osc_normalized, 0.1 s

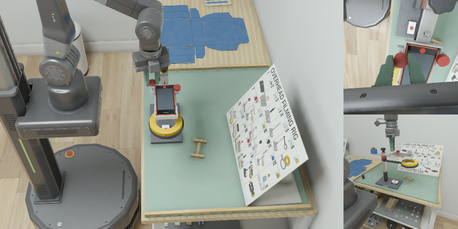R 383 -121 314, -1 0 -100, 97 26 -1, 23. Base. Camera 411 -1125 1285, 2 66 -75, 100 -4 -1

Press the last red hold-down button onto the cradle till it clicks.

[0.000, 0.000, 0.000, 0.000, 0.000, 0.000, 0.98, 0.000, 0.000, 0.000]
